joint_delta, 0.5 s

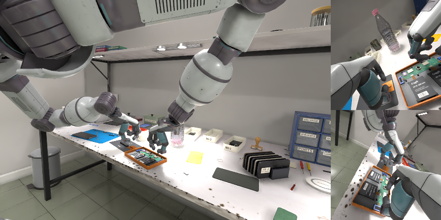R joints -25 120 8 127 -42 2 112, 488 -268 44, 2 4 -100, 42 90 5, 10, tips 24 36 133, 26 80 135, 8 54 93. L joints 65 25 -72 129 7 -96 67, 521 -87 50, 7 -3 -100, -97 21 -8, 4, tips 24 -41 133, 26 -76 135, 8 -55 93. Torso joints 430. Base. Camera -151 -627 362, 88 45 -16, 46 -89 4

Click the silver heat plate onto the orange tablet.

R693378322467481629416501t500500500i500500500m500500500 L479527481499436552516500t500500500i500500500m500500500 B500500500
